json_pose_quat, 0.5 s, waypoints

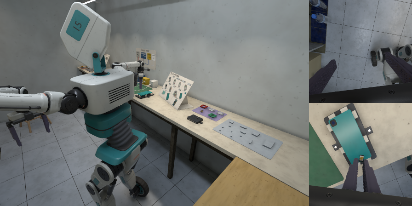R 285 -686 910, 1 1 -100, -61 79 0, 12. L 287 326 914, 0 0 -100, 0 -100 0, 128. Base. Camera -616 572 1446, 45 -79 -42, -86 -51 2
{"right": {"position": [0.285, -0.686, 0.910], "rotation": [0.008, -0.321, 0.947, 0.001], "gripper": 0.012}, "left": {"position": [0.287, 0.326, 0.914], "rotation": [0.000, 1.000, 0.000, 0.000], "gripper": 0.128}, "base": [0.000, 0.000, 0.000]}

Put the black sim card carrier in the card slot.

{"right": {"position": [0.336, -0.702, 0.888], "rotation": [0.004, -0.038, 0.999, -0.003], "gripper": 0.005}}
